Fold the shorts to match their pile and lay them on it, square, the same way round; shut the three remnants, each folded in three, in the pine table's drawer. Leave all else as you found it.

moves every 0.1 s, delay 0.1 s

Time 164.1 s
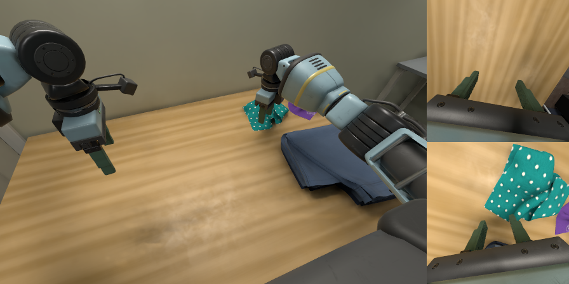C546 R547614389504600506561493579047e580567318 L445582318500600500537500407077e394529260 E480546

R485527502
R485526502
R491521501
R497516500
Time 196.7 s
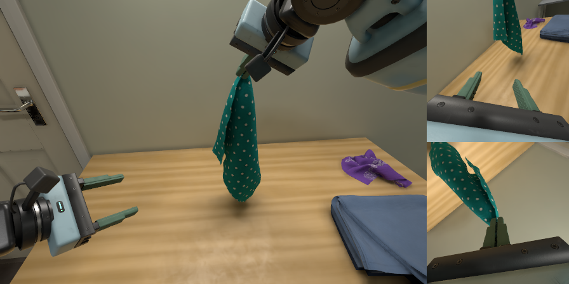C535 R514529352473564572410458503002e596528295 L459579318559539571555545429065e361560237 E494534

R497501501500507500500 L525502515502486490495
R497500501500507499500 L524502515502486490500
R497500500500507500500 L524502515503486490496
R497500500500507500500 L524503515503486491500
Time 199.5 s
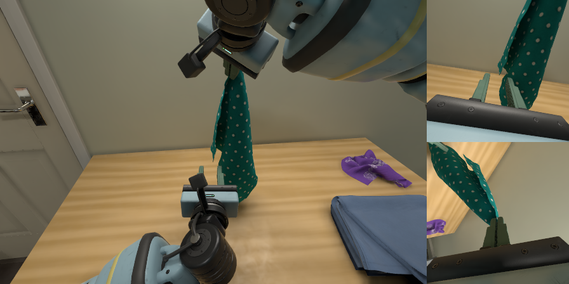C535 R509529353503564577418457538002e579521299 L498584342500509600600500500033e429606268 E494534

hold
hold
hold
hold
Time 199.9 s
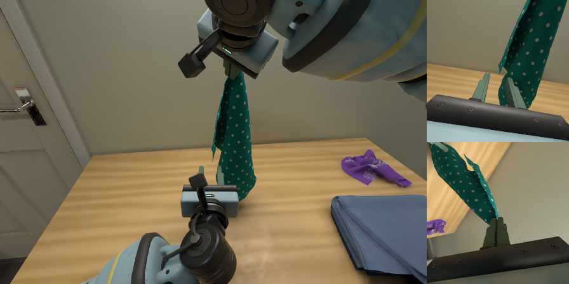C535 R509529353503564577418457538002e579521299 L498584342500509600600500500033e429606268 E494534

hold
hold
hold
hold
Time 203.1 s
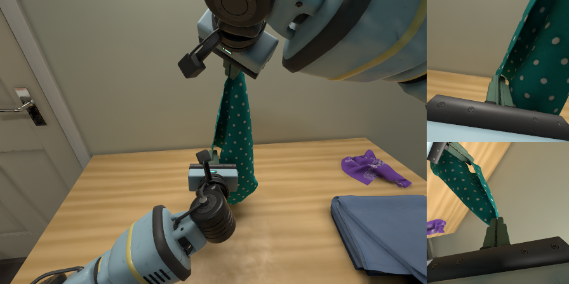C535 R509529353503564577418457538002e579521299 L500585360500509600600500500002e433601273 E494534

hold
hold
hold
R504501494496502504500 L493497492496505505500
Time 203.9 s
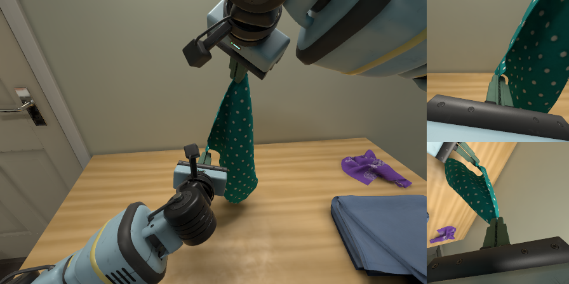C535 R513530347499573568426453549002e583520297 L494582352512521597598512485002e419597274 E494534

R508504484491505509500e514497495 L486490481490511511500
R507505485490505510500e514495494 L486490481491511510500
R507503484490505510500e513498495 L485490481491511510500
R507504484491504509500e512503497 L486490481490510510500
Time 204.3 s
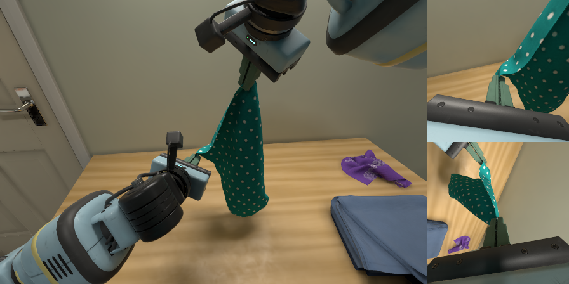C535 R515531341493580559435451558002e588519295 L489578345522535591592523469002e410591275 E494534

R506506484491504509500 L487489481490510511500
R506506484491504509500 L488488481491511511500
R506505484491505509500 L487488481491511510500
R505506484491505509500 L488488481490511510500
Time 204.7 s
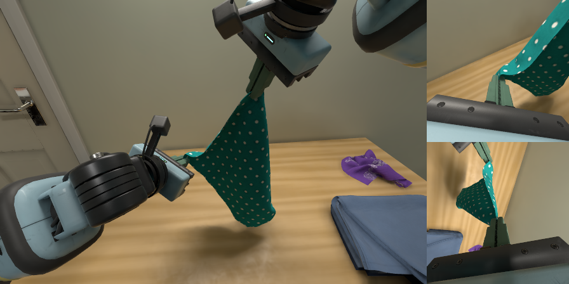C535 R518534333484586548447452570002e594522294 L482572336529552580580532450002e399579276 E494534

R504506484491504510500 L489488481490511510500
R504506485490504510500 L489488481490511510500
R504507485490505509500 L489488480490511510500
R503507484491505509500 L489487481491510510500
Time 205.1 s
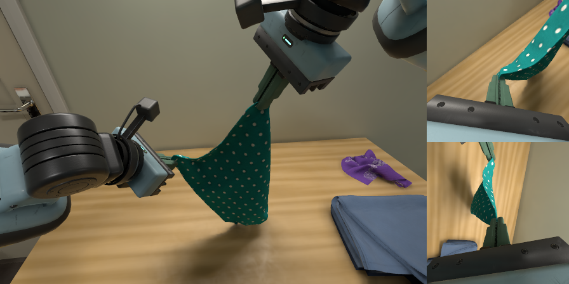C535 R520536328476589538458455578002e598525293 L478568328532566568567535435002e396572276 E494534

R503508484491504509500 L490486481491511511500
R503507484491504509500 L491486480490511511500
R503508484491505509500 L491486480490511510500
R502508484491505510500 L492486481491511510500e497472502
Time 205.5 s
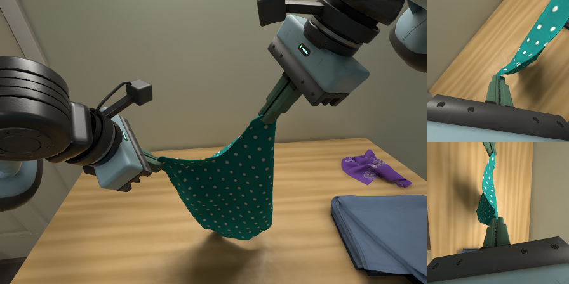C535 R521539321466590529469461586002e604530292 L474562320530579553550534421002e394563278 E494534

R501509485490504509500 L492485481491511510500e495465500
R501508485491504509500 L492485481491510510500e496464499
R501509484491504509500 L492486480490511510500e499466499
R500509484491505510500 L493485480490511511500e499465498
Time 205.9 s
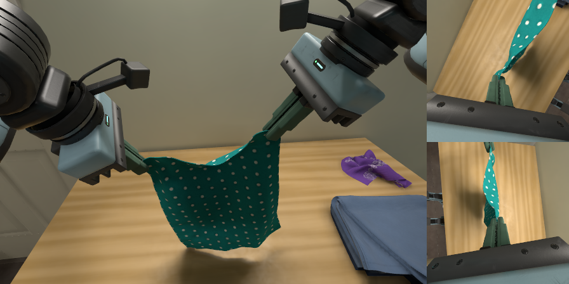C535 R522543313454587518481470594002e611537289 L470555310524590536529528409002e392546278 E494534

R499509484491504510500 L494484481491511510500e502467498
R499509484491504509500 L494484481491511510500e504469498
R499508485491504508500e511515493 L494485482491510510500e505471497
R499505491494503506500 L497490489494506506500e504480498
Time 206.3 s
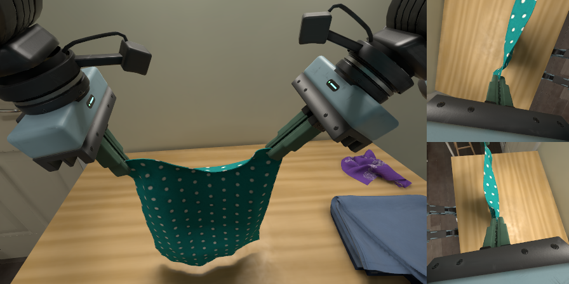C535 R521547307444582511490479597002e616542287 L467550303515596522512520403002e393536277 E494534

L499498496
R500499500500500500500
hold
hold
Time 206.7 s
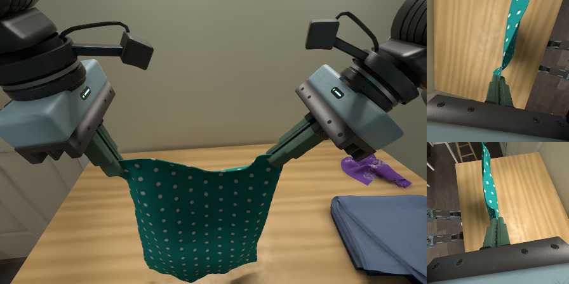C535 R521548305442581509492483598002e618544285 L467548301513598518509517402002e394531276 E494534

hold
hold
R502500501 L497500500
R504500501 L495500500e494497495
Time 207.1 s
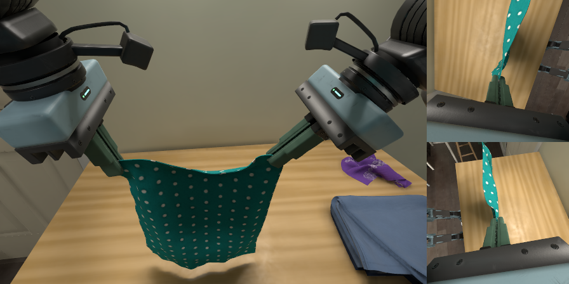C535 R521548305442581509492483598002e617544285 L467548301513598518509517402002e394531277 E494534

Le494496495
hold
L500500500
hold
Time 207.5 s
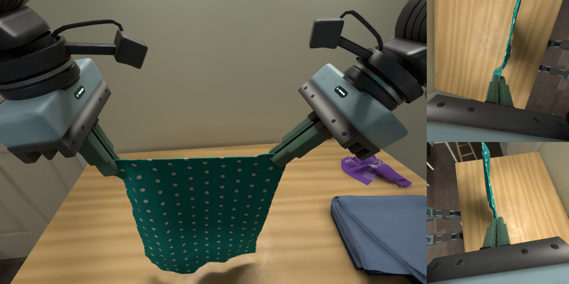C535 R522548306442581509492483598002e618544285 L466548301513598518509517402002e392530275 E494534

R501500500
B497501500
B489502500
B477505500
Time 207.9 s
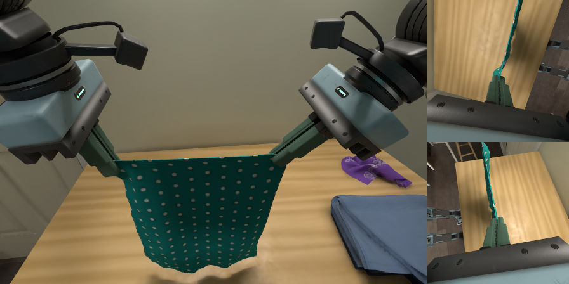C535 R523548305442581509492483598002e618544284 L466548301513598518509517402002e392530274 E494534

B465507499
B454510499
B446512499
B440513499
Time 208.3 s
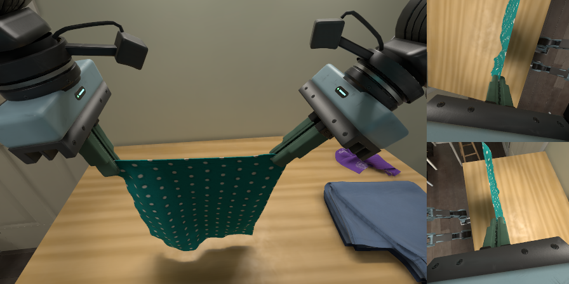C535 R523548306442581509492483598002e619544287 L466548301513598518509517402002e392530278 E494534

B438513499
B437513499
B440513499
B446512499
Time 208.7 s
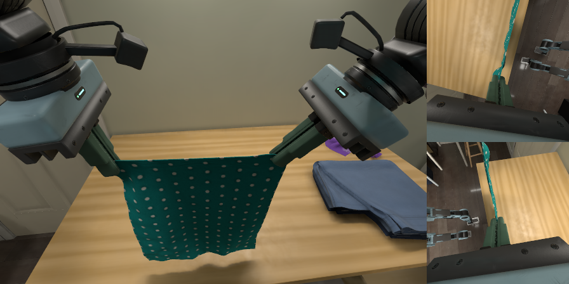C535 R523548306442581509492483598002e619544288 L466548301513598518509517402002e392530279 E494534

B454510500
B464508500
B476505500
B488502499
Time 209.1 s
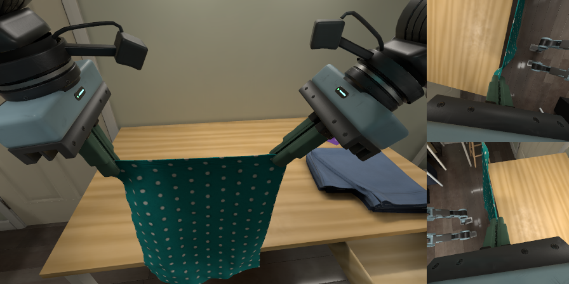C535 R523547306442581510492482598002e619544287 L466548301513597518509517402002e392530277 E494534

hold
hold
hold
hold
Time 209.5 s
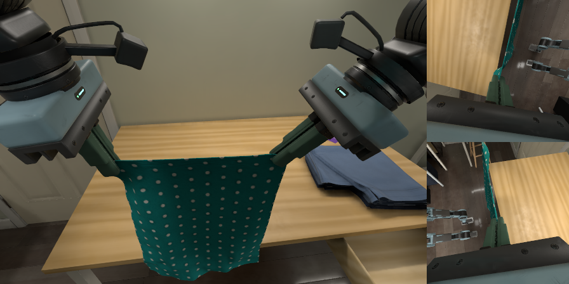C535 R523548306442581509492483598002e618544284 L466548301513598518509517402002e392530275 E494534

hold
hold
hold
hold
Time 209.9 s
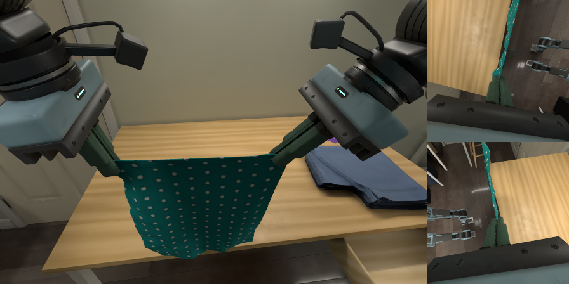C535 R523548306442581509492483598002e618544285 L466548301513598518509517402002e392530275 E494534

E504509
E513528
E522547
E524552
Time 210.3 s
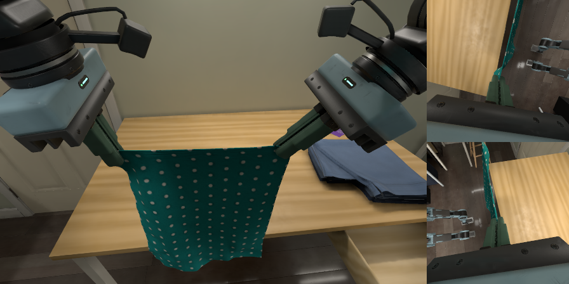C538 R525546305442581511494483598002e620543282 L468546303513598518506517402002e393528279 E496538

E517538
hold
hold
hold
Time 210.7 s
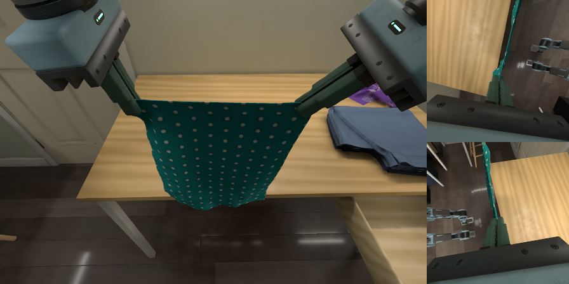C547 R530543305443581515502483598002e623540274 L473543306515598517499517401002e397525288 E500547

hold
hold
hold
hold
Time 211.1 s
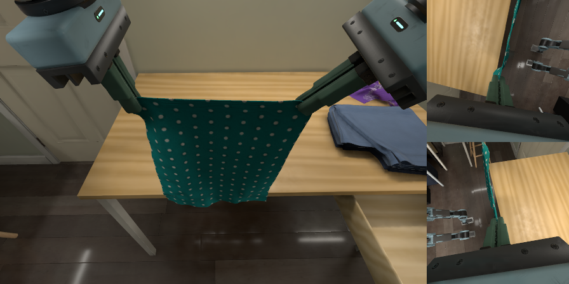C547 R530543305443581515502483598002e623540274 L473543306515598517499517401002e397525288 E500547

hold
hold
hold
hold
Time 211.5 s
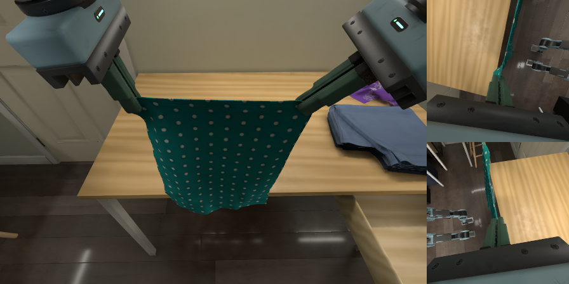C547 R530543305443581515502483598002e623540274 L473543306515598517499517401002e397525288 E500547

hold
hold
hold
hold
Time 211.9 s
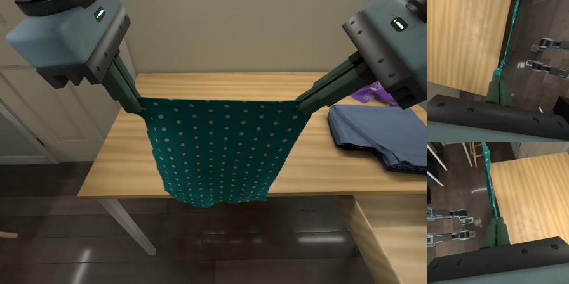C547 R530543305443581515502483598002e623540274 L473543306515598517499517401002e397525288 E500547

hold
hold
hold
hold
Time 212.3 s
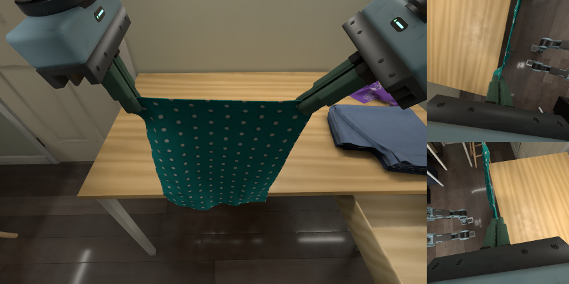C547 R530543305443581515502483598002e623540274 L473543306515598517499517401002e397525288 E500547

hold
hold
hold
hold
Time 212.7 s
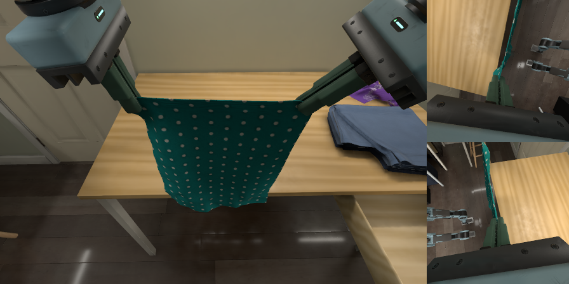C547 R530543305443581515502483598002e623540274 L473543306515598517499517401002e397525288 E500547

hold
hold
hold
hold
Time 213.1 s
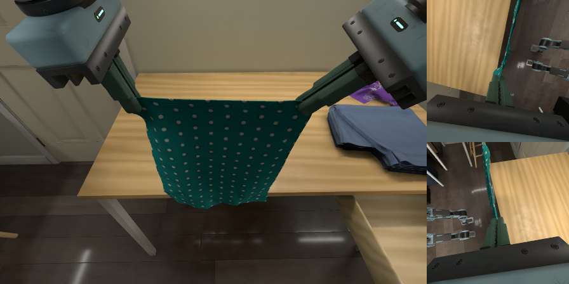C547 R530543305443581515502483598002e623540274 L473543306515598517499517401002e397525288 E500547

hold
hold
hold
hold
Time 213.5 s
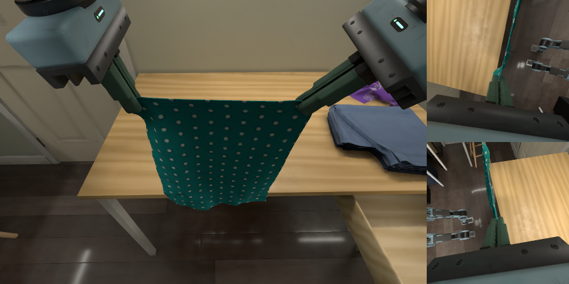C547 R530543305443581515502483598002e623540274 L473543306515598517499517401002e397525288 E500547

hold
hold
hold
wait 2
R499510503499500499500 L500510501499500499500e495500497
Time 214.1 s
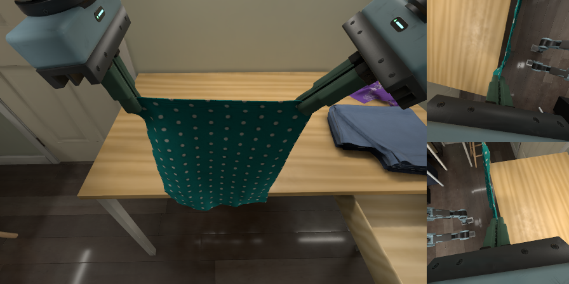C547 R530543305443581515502483598002e623540274 L473543306515598517499517401002e397525288 E500547

R499519505499499499500 L500519502499499499500e491501495
R498524506498499499500 L499523503499499499500e491505496
R499523507498499499500 L500523502498499499500
R499523507499499498500 L500523502498499498500
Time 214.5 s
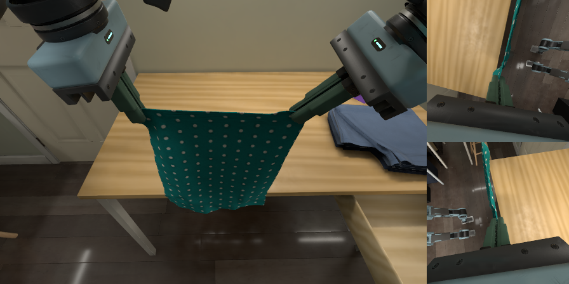C547 R530551307444582513500485599002e623544274 L473551307516598515500516401002e394527286 E500547

R499523508499499498500 L500523504
R499518512498499499500 L499519510498500499500
R499514518497500500500 L499514518
R500512521 L499512522497500500500
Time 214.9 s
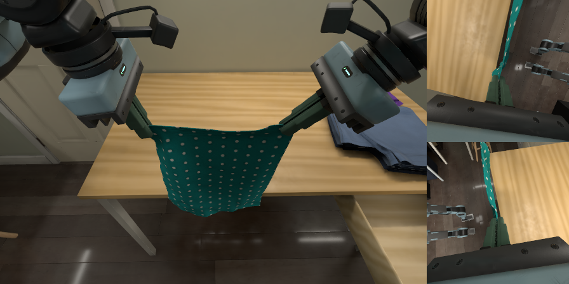C547 R529559311445583510498487599002e622548276 L473560310517598513501513401002e393533287 E500547

R500512522498500500500 L500512522
R500511522498500500500 L500511521498500500500
R500511521498500500500 L500511520498500500500
R500510520498500500500 L499510520
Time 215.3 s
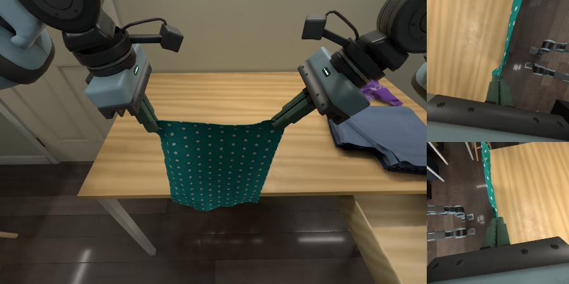C547 R529564319445583507498490599002e619550278 L473564318517598510501510400002e395536288 E500547

R500509519 L499509519499500500500
R499508518499501500500 L500508519
R500508518e493499506 L500508518499500500500
R500508519499500500500 L499508518e506499503
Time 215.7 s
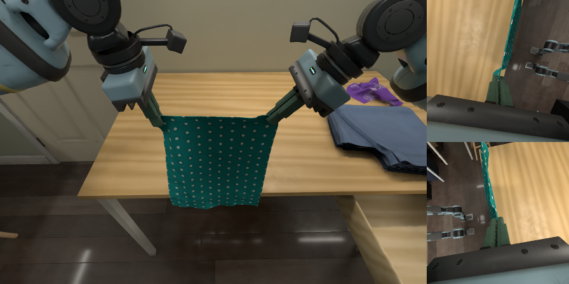C547 R529568329445584505499493600002e615552281 L473568328517598508501508400002e398539291 E500547

R500507519 L499508518499500500500e506500503
R500508518499500500500 L500507519
R500509518 L500509518499500500500
R500508519 L500507519
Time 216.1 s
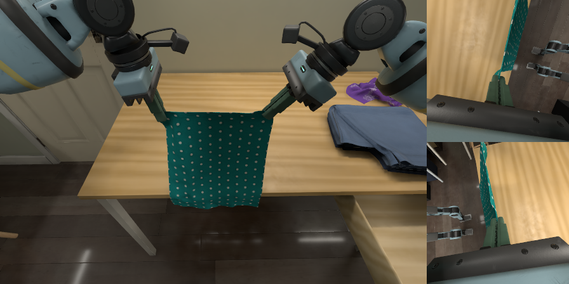C547 R529572337445584504498494600002e611553284 L473572336517598506501506400002e402539292 E500547

R499508518499500500500 L499508518
R499508518 L499508518
R499508517 L500508518
R500508517 L500508517
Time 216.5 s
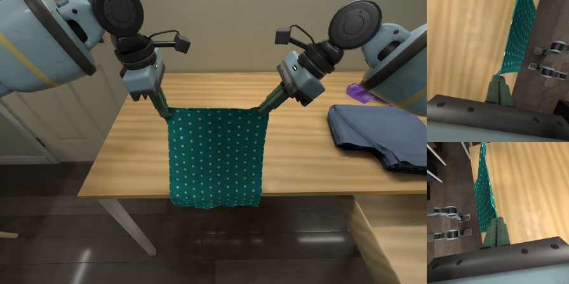C547 R529575344445583503498495600002e607553287 L473575343517598506501506400002e404541294 E500547

R500508517 L499508517
R500508518 L499508517
R500508518 L499508518
R500508517 L500508518
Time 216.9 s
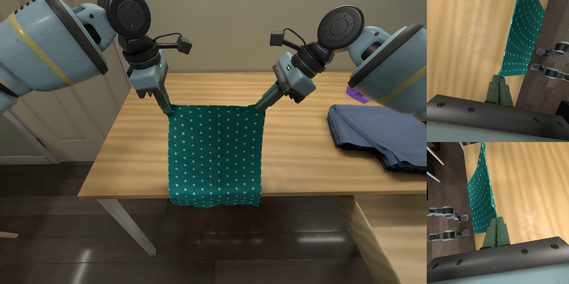C547 R529579352445583503498495600002e601554290 L472579351517598506501506400002e410542296 E500547

R500508517 L500508517
R500508517 L500508517
R500507516 L499508516
R499504510 L499505510
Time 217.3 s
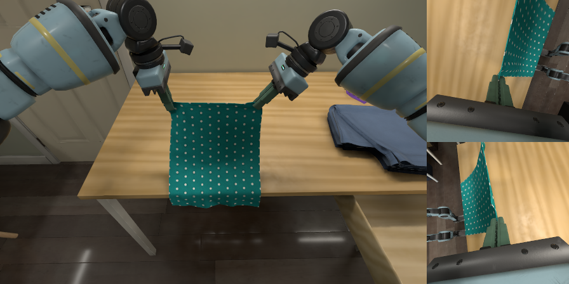C547 R529582360445583503498495600002e595555293 L472582359517598506501505400002e415543298 E500547

hold
R500500500
hold
L500500500499500500500
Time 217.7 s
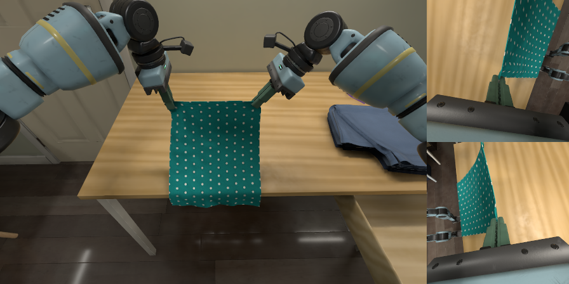C547 R529583361445584504498494600002e595554293 L472583360517598506501506400002e416544298 E500547

hold
hold
R500500501
hold
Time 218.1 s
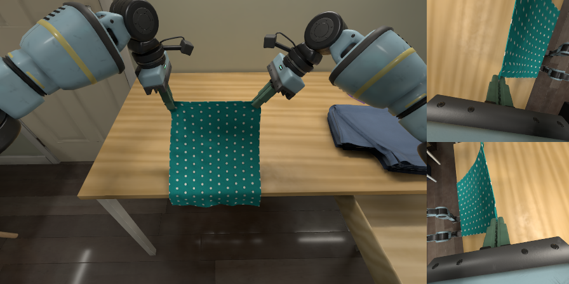C547 R529583361445584504498495600002e594555293 L472583360517598505501505400002e416544298 E500547

hold
hold
hold
R500497507502500500500 L500497507502500500500e502494500
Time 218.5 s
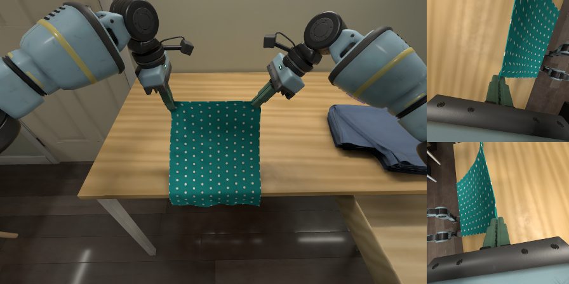C547 R529583362445584503498495600002e594554293 L472583360517598505501505400002e416543298 E500547

R500494514504500500500 L500494515505500500500
R500492518506500500500 L500492518506500500500
R500495517506501500500 L499495516505500500500
R499504511 L500504511503500500500
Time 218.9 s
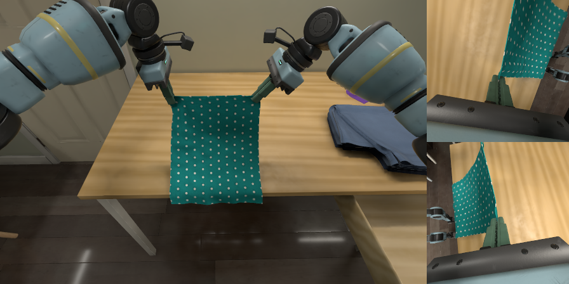C547 R529581366445583508498489599002e592553294 L472581365517598510501510401002e418541298 E500547

R500515504500500500500 L500514505
R500521501498500500500e498506500 L500520502499500500500
R500521501 L500521501498500500500
R500519501499500499500 L500521500498500500500
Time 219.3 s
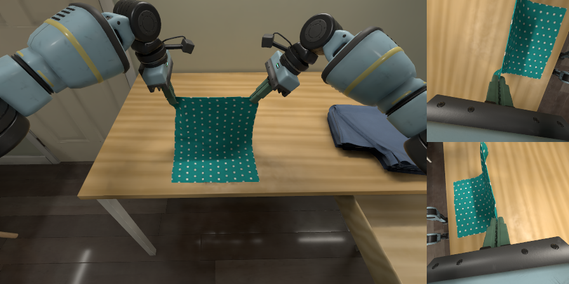C547 R528587370445583509499488599002e590555295 L472587368517598512501512401002e420545299 E500547

R500520500 L499520500
R500520499 L500520499
R500521497501500500500 L500520497501500500500
R501521496502500500500 L500521495502500500500
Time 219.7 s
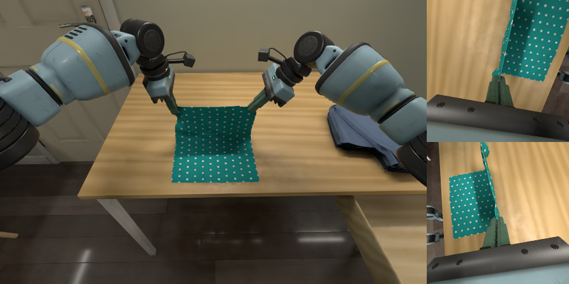C547 R528595369446583509498488599002e590559294 L473596368517598511501511401002e419549298 E500547

R500519495 L500519495503500500500
R500511497501500500500 L500512497
hold
L500500500
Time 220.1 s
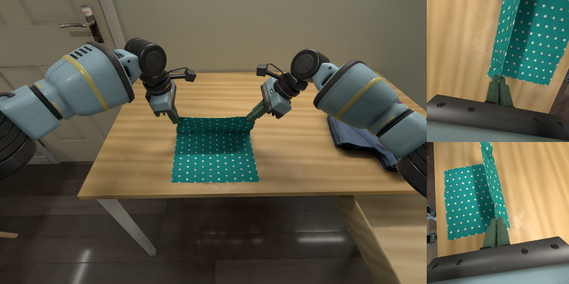C547 R528602368446583510498486599002e592563293 L472602367517597514502514401002e416553297 E500547

hold
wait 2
R500506498504501499500 L500506498503500501500
R500512496508501497500 L500511497507500502500e486503495
R501515494509501496500e518507491 L500514495509500501500e483505494
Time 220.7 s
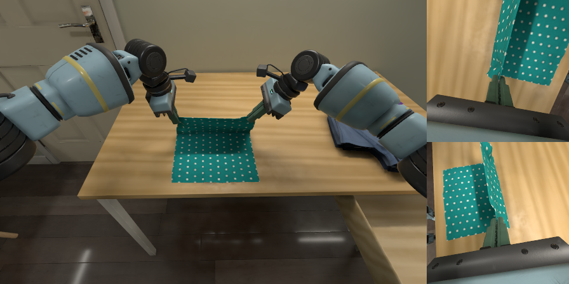C547 R528603368446583513498484599002e593563292 L472603366517597516502516401002e415553297 E500547

R501513494509501496500 L500513496510500501500
R500513495509501497500 L500514496510500502500
R500514495510501497500 L500513496509500502500
R501512495511501497500 L499513496509499502500
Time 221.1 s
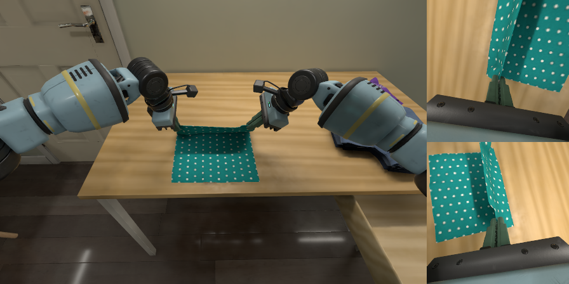C547 R529609365451584525499471596002e600566288 L473609365514594530501530405002e409556295 E500547

R501511494510501497500 L500512496510499502500
R500511494510502498500 L500511496511499502500
R500511495511502498500 L500511495511500502500
R500511494511501497500 L500511495511500502500
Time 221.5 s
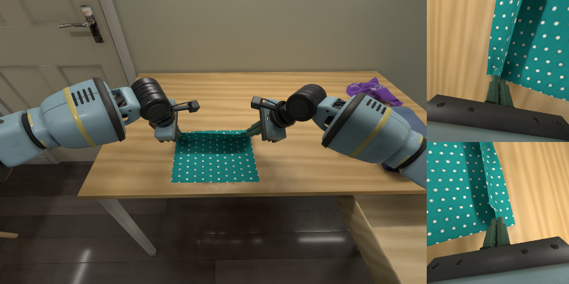C547 R529614362455580540499455589002e606571283 L472614363511589545502545411002e404560292 E500547

R500510494511501497500 L499511495511499502500
R500511494510502498500 L500511496511499501500
R501511495510502498500 L500510496510499501500
R500510496509501498500 L500510496508499501500
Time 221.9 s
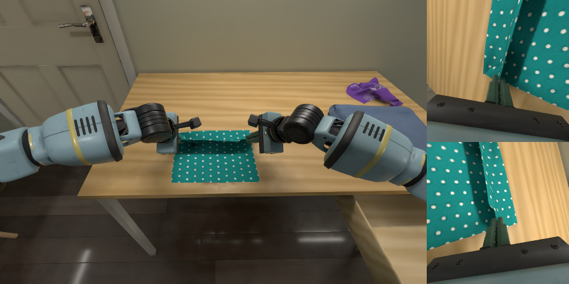C547 R529618360459575551499443582002e609574280 L472618361509582557501557418002e402563290 E500547

R500509496506501499500 L500509497506500501500
R500509496505501499500 L500509497505500501500
R501508497505501499500 L500508497505500500500e498504498
R500505498 L500505498
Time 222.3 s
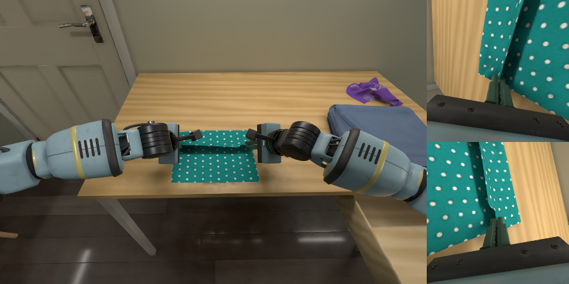C547 R528622358461570560499435576002e610578277 L472622359508576565501565424002e401567289 E500547

hold
hold
hold
hold
L500500498
